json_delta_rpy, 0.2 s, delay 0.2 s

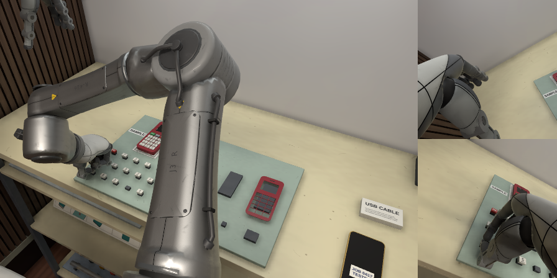R 489 155 25, 3 17 -99, 98 -20 0, 0, tips 18 41 123, 20 60 125, 7 47 72, -11 44 64. L 595 263 323, 0 0 -100, -100 0 0, 104, tips 9 10 133, 25 -112 135, 7 -113 135, -11 -113 131. Camera 25 -299 628, 73 23 -65, 32 -95 2

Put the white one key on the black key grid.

{"right": {"position": {"x": 1.4, "y": -10.2, "z": 11.5}}}
